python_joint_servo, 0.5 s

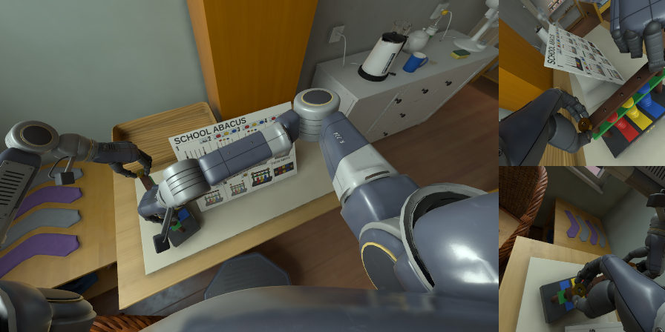R joints -3 80 -96 103 55 -57 42, 294 179 189, 0 0 -100, 30 95 0, 19, tips 15 31 124, 25 63 125, 6 65 125, -9 40 61, -21 39 55. L joints 70 66 -78 89 96 -80 -57, 459 270 189, -1 0 -100, -31 95 0, 19, tips 16 -29 124, 24 -63 125, 6 -63 125, -10 -40 61, -21 -40 56. Torso joints 623. Base. Head -11 57. Camera 101 -11 690, 53 -11 -84, -20 -98 0
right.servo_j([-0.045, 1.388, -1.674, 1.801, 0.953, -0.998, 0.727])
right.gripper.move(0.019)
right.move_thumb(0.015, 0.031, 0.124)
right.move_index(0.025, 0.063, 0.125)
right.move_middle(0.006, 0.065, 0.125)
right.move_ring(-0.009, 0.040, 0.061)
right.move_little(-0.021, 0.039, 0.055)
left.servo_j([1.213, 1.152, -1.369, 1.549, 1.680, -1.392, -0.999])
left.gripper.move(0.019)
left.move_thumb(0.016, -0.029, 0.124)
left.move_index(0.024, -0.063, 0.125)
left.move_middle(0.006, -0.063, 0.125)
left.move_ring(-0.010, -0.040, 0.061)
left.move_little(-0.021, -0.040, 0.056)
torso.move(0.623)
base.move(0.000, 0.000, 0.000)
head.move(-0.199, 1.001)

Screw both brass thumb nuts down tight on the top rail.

right.servo_j([-0.335, 1.308, -1.594, 1.758, 0.660, -1.650, 1.622])
right.gripper.move(0.004)
right.move_thumb(0.017, 0.050, 0.117)
right.move_index(0.022, 0.052, 0.122)
right.move_middle(0.006, 0.055, 0.121)
right.move_ring(-0.010, 0.040, 0.058)
right.move_little(-0.021, 0.040, 0.053)
left.servo_j([0.912, 1.269, -1.362, 1.198, 1.845, -1.792, -1.746])
left.gripper.move(0.005)
left.move_thumb(0.016, -0.049, 0.118)
left.move_index(0.022, -0.053, 0.122)
left.move_middle(0.006, -0.054, 0.121)
left.move_ring(-0.010, -0.040, 0.058)
left.move_little(-0.021, -0.041, 0.053)
head.move(-0.202, 1.001)
